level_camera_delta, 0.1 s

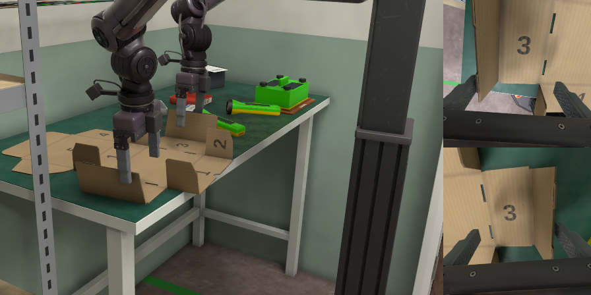R -66 385 1304, -4 99 -10, 33 10 94, 110. L -145 384 970, 3 99 10, 34 -10 94, 110. Base. Camera 458, 1 33 94, 100 -4 0

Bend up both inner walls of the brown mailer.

R496510497 L486510507 B500500500
